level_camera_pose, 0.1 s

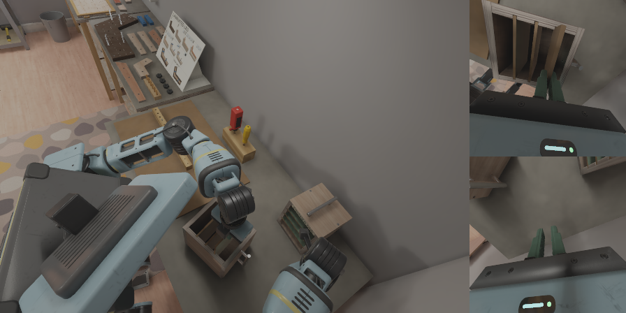R 269 761 144, 0 100 -1, 95 0 33, 14. L 60 725 254, 0 100 0, 76 0 -65, 5. Base. Camera 944, 9 79 60, 99 -11 0
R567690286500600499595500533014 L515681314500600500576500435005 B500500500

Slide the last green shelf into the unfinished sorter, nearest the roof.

L515688314500600501576500435000
